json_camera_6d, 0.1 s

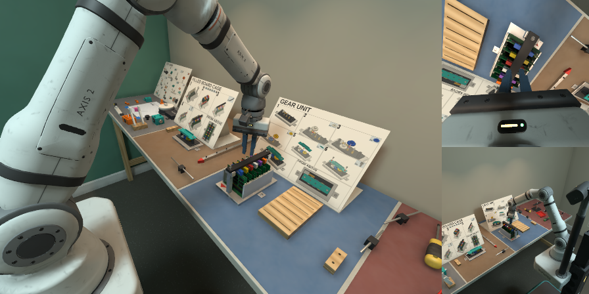R 94 12 693, -3 86 51, -95 -18 26, 15. Base. Camera 517, 3 -86 -51
{"arm": {"position": [0.094, 0.012, 0.693], "rotation": [-0.320, 0.471, -0.822, -0.947, -0.185, 0.263], "gripper": 0.015}, "base": [0.000, 0.000, 0.000]}

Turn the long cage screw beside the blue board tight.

{"arm": {"position": [0.081, 0.017, 0.683], "rotation": [0.205, 0.501, -0.841, -0.978, 0.080, -0.191], "gripper": 0.015}, "base": [0.000, 0.000, 0.000]}
